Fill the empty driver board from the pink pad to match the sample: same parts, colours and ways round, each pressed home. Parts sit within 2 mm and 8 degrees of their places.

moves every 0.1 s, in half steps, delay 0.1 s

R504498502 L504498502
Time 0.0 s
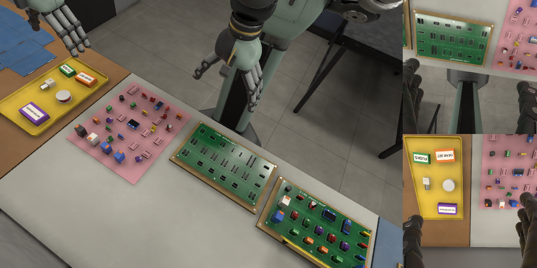C557 R419611386500600500589500454126t500425645i523574647m500574647r477574647e449522455 L528601345500600500410500544126t500576645i523426647m500426647r477426647e604513353

R504492502 L504492502
R504478502e501482494 L503480500e496484501
R503462500e499466493 L503464500e496466498
R503454500e499458493 L504456502e496458498
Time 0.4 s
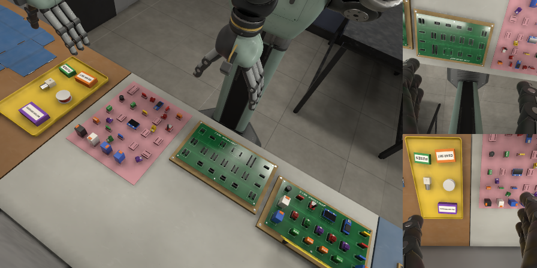C557 R419608386500600500589500454126t500425645i523574647m500574647r477574647e450520455 L528598345500600500410500544126t500576645i523426647m500426647r477426647e604511354

R503458503e499460493 L504460502e496462498
R503472503e499474493 L504474502e495474497
hold
hold
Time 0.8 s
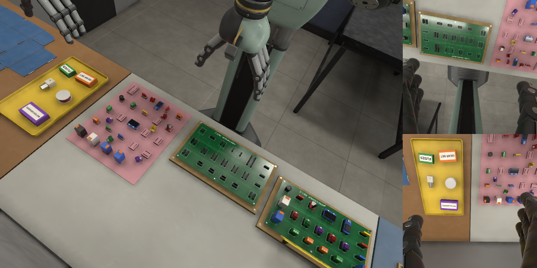C557 R419600386500600500589500454126t500425645i523574647m500574647r477574647e449512455 L528591346500600500410500544126t500576645i523426647m500426647r477426647e604503353

hold
hold
hold
B500498500
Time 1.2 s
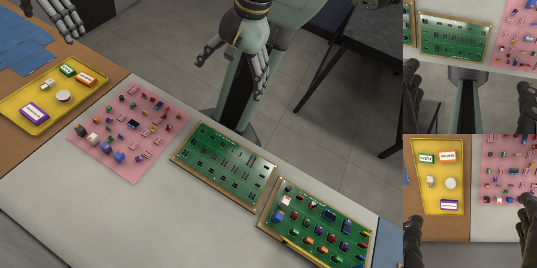C557 R419601386500600500589500454126t500425645i523574647m500574647r477574647e449512455 L528591345500600500410500544126t500576645i523426647m500426647r477426647e604503353

B501492498
B503482495
B505471491
B507462489
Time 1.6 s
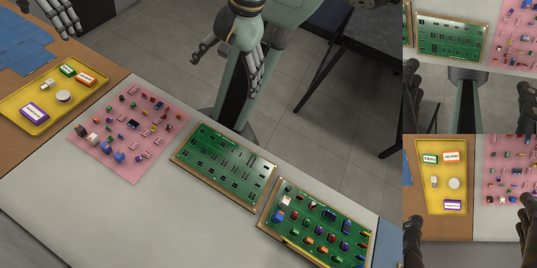C557 R416600388499600500589501454126t500425645i523574647m500574647r477574647e446512457 L526591347500600500411500545126t500576645i523426647m500426647r477426647e599503354

B508453487
L495498504 B509447485
B509444483
B510441482
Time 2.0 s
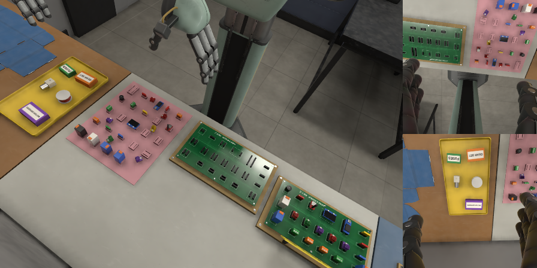C557 R390601403500600500586500450126t500425645i523574647m500574647r477574647e427512468 L497591356500600500413500549126t500576645i523426647m500426647r477426647e577503360

B510442483
B509443484
B508447485
B508453486
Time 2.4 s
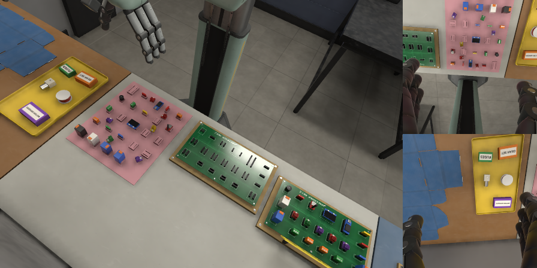C557 R366601419500600500584500446126t500425645i523574647m500574647r477574647e403512484 L471591367500600500415500553126t500576645i523426647m500426647r477426647e547503368

B507460488
B505469491
B504479494
B502490497
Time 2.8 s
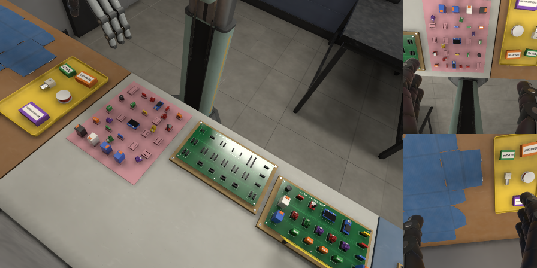C557 R347601432500600499582500443126t500425645i523574647m500574647r477574647e387512496 L450591377500600500417501556126t500576645i523426647m500426647r477426647e527503375

hold
hold
hold
hold
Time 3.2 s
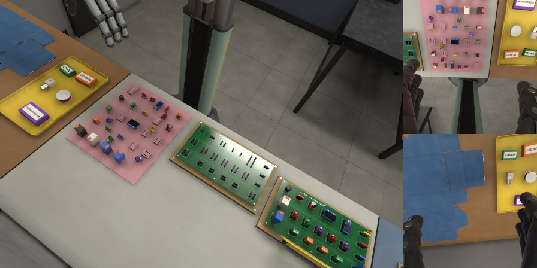C557 R346600434500600500582500443126t500425645i523574647m500574647r477574647e385511498 L449591378500600500417500556126t500576645i523426647m500426647r477426647e524503375

hold
hold
hold
hold
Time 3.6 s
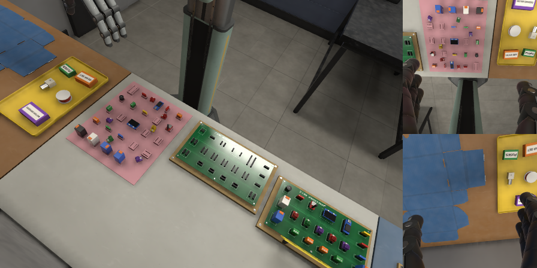C557 R345601434500600500582500443126t500425645i523574647m500574647r477574647e385512498 L447591378500600500417500556126t500576645i523426647m500426647r477426647e523503376

R506496500 L506498500
Li500497499r500497499
Li500489495r500489495
Li500482491r500482491
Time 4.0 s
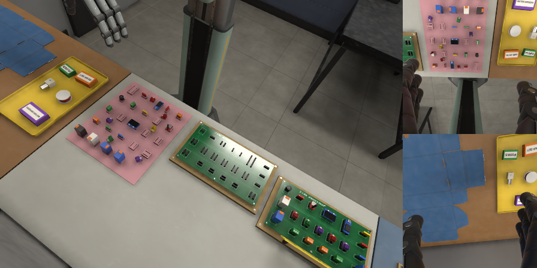C557 R345601434500600500582500443126t500425645i523574647m500574647r477574647e385512497 L448591378500600500417500556126t500576645i523425646m500426647r477425646e524503376

Li500481489r500481489
Li500484490r500484490
Li500489491r500489491
Li500491493r500491493
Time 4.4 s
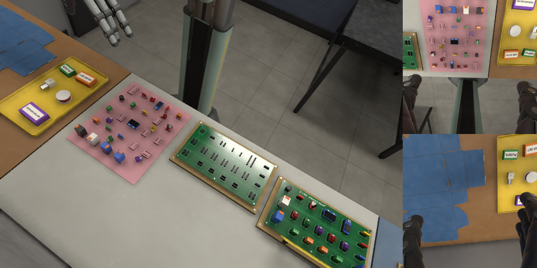C557 R345601434500600500582500443126t500425645i523574647m500574647r477574647e385512497 L448591378500600500417500556126t500576645i523404635m500426647r477404635e523503376

hold
hold
L511506494500494500500
L521516484499488501500
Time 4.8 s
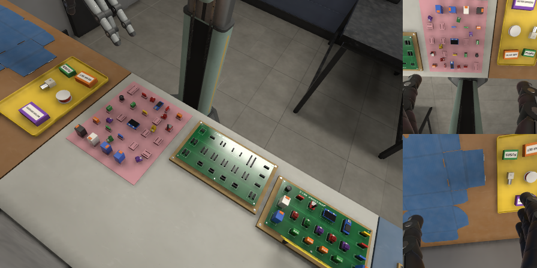C557 R345601434500600500582500443126t500425645i523574647m500574647r477574647e385512497 L448591378500600500417500556126t500576645i523397629m500426647r477397629e523503376

L531530466499478501500
L539542452499470501500
L548554438497462503500
L556562424497454503500
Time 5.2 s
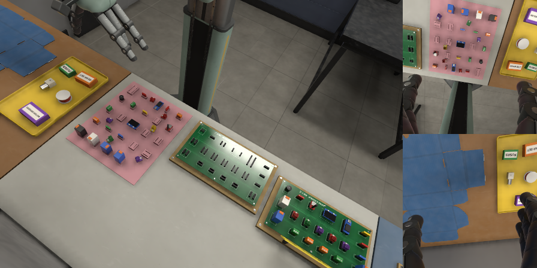C557 R345601434500600500582500443126t500425645i523574647m500574647r477574647e385512497 L454599369499600499408500539126t500576645i523397629m500426647r477397629e528507370

L564564418497448503500
L570560418497448503500
L576556420496448504500e559538465
L580552421496448504500e564536472
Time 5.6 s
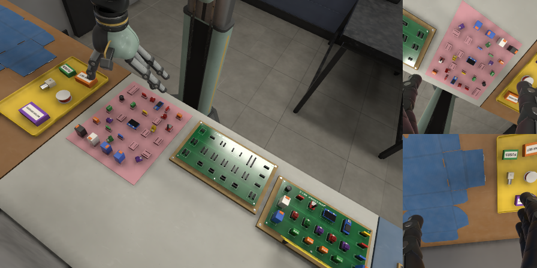C557 R345601434500600500582500443126t500425645i523574647m500574647r477574647e385512498 L466611353498600497400498507126t500576645i523397629m500426647r477397629e540516359

L587546423497448503500e570538474
L592542427499448504500e574540478
L597540429497446506500e583548481
L600534435497448506500e589556486
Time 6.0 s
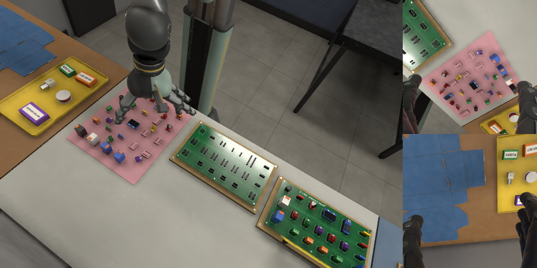C557 R345601434500600500582500443126t500425645i523574647m500574647r477574647e385512498 L487623334496600494407494463126t500576645i523397629m500426647r477397629e556524354

L606530437497448506500
L608526444497448506500
L613524451499448504500
L614520455499448504500
